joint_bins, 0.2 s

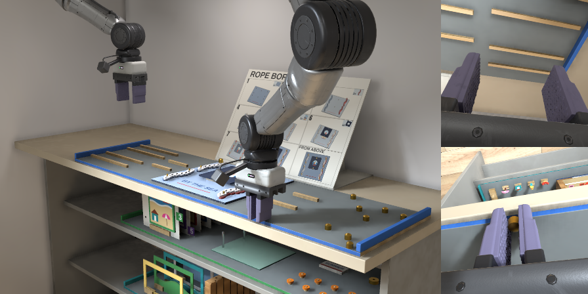R joints -20 45 -58 107 3 -58 65, 63 -242 21, 0 0 -100, -2 100 0, 12. L joints -4 77 -63 135 26 -61 72, 151 339 197, 0 0 -100, -2 100 0, 67. Torso joints 686. Base. Camera -747 -977 415, 67 71 -22, 72 -69 0

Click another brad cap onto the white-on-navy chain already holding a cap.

126 132 129 138 128 122 129 0 128 128 128 128 128 128 128 181 128 128 128 128
